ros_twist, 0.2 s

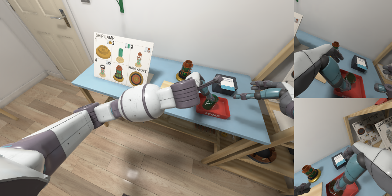R 659 -313 202, 52 56 -64, 73 -69 -1, 111, tips 21 -8 153, 33 124 155, 9 124 155. L 660 -150 166, 31 -70 -64, -91 -41 0, 95, tips 21 0 153, 30 -115 155, 5 -116 155. Base. Camera 213 21 570, 60 18 -78, 28 -96 0

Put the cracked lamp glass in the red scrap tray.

right_twist: {linear: {x: 0.000, y: 0.000, z: 0.000}, angular: {x: 0.00, y: 0.00, z: 0.00}}
right_gripper: {position: 0.112}
right_thumb: {thumb_x: 0.000, thumb_y: 0.000, thumb_z: 0.000}
right_index: {index_x: 0.000, index_y: 0.000, index_z: 0.000}
right_middle: {middle_x: 0.000, middle_y: 0.000, middle_z: 0.000}
left_twist: {linear: {x: -0.004, y: 0.005, z: 0.005}, angular: {x: 0.00, y: 0.00, z: 0.00}}
left_gripper: {position: 0.095}
left_thumb: {thumb_x: 0.000, thumb_y: 0.000, thumb_z: 0.000}
left_index: {index_x: 0.000, index_y: 0.000, index_z: 0.000}
left_middle: {middle_x: 0.000, middle_y: 0.000, middle_z: 0.000}
cmd_vel: {linear: {x: 0.000, y: 0.000}, angular: {z: 0.00}}
